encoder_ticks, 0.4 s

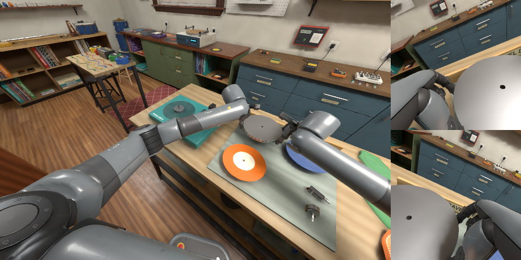R joints 29 67 -37 118 35 -74 88, 605 -277 61, 12 20 -97, 85 -52 0, 37, tips 13 10 123, 27 83 125, 6 44 74, -13 40 66. L joints 63 17 -54 75 41 -64 52, 675 -112 62, -7 -23 -97, -96 28 0, 37, tips 15 -10 124, 27 -83 125, 6 -44 75, -13 -40 67. Torso joints 610. Base. Camera 130 17 516, 68 16 -72, 23 -97 0
2374,2815,1631,3388,2449,1204,3050,37,13,10,123,27,83,125,6,44,74,-13,40,66,2759,2240,1437,2905,2517,1324,2644,37,15,-10,124,27,-83,125,6,-44,75,-13,-40,67,610,0,0,2048

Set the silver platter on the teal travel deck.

2498,2752,1612,3392,2490,1111,3037,36,18,10,124,26,82,125,6,44,73,-13,40,66,2761,2337,1492,3017,2566,1250,2648,36,17,-10,124,27,-81,125,6,-44,74,-13,-40,66,610,0,0,2048
